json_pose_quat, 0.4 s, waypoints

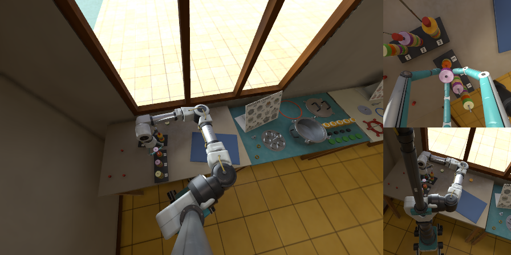R 445 9 166, 0 0 -100, -100 -9 0, 34, tips 0 -25 199, 20 11 199, -20 11 199. Base. Camera 36 -42 1092, 40 -26 -88, -55 -83 0
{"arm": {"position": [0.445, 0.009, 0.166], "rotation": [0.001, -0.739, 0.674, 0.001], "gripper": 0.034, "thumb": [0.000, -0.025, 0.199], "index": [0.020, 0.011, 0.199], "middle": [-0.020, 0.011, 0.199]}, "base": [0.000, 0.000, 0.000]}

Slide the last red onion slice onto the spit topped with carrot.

{"arm": {"position": [0.444, 0.009, 0.135], "gripper": 0.019, "thumb": [0.000, -0.017, 0.197], "index": [0.008, 0.005, 0.195], "middle": [-0.008, 0.005, 0.195]}}
